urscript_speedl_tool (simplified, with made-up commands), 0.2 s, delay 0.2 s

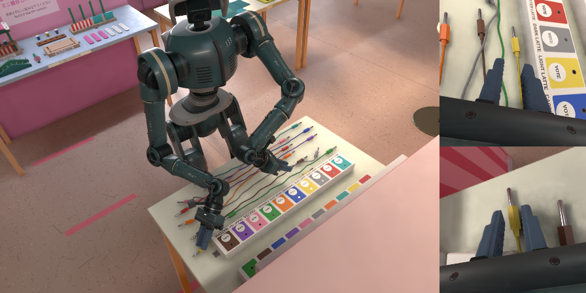R -164 1098 670, -35 65 -67, -64 36 68, 23. L 170 1043 965, 75 62 24, 37 -9 -93, 23. Base. Camera 1119, -6 68 73, 100 9 0

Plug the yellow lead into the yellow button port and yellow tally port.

right: speedl(in_tool([0.007, -0.003, -0.007, 0.02, -0.01, -0.01]), a=5)
right: rq_move(254)
left: speedl(in_tool([0.000, 0.000, 0.000, 0.00, 0.00, 0.00]), a=5)
left: rq_move(202)
set_base([0.000, 0.000, 0.00])
